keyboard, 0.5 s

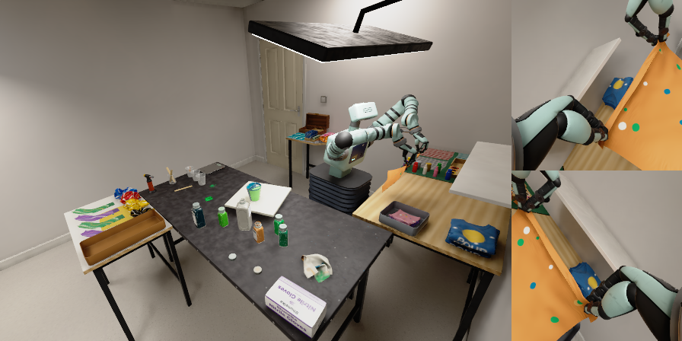R 790 565 1171, 2 100 -1, 82 -2 -58, 0, tips 12 30 105, 17 41 105, 5 39 106. L 939 565 1312, 1 100 -2, -46 3 89, 0, tips 12 -34 105, 17 -38 104, 1 -40 107. Base. Camera 1704, -3 42 91, 100 8 0

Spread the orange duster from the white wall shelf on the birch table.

R> d29 f17 w67 i1 q1 j1 L> d30 f18 w67 i1 e2 j1
